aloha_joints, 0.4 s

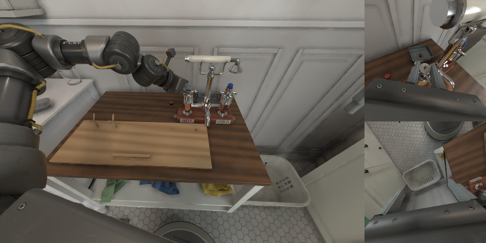R joints -27 146 43 97 -83 48 135, 471 -359 272, 0 0 -100, 0 100 0, 110. L joints 114 42 -102 118 -43 -23 -49, 621 139 184, 71 -45 -54, -53 -85 0, 26. Torso joints 580. Base. Head 16 44. Camera 128 24 460, 69 20 -70, 27 -96 0
[1.988, 0.732, -1.786, 2.061, -0.755, -0.397, -0.860, 0.24, -0.467, 2.553, 0.756, 1.692, -1.448, 0.831, 2.351, 1.00, 0.580, 0.000, 0.000, 0.000, 0.279, 0.771]

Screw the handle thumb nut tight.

[1.890, 0.748, -1.806, 1.570, -0.524, 0.630, -1.695, 0.09, -0.465, 2.552, 0.755, 1.693, -1.450, 0.832, 2.349, 1.00, 0.579, 0.000, 0.000, -0.002, 0.278, 0.771]
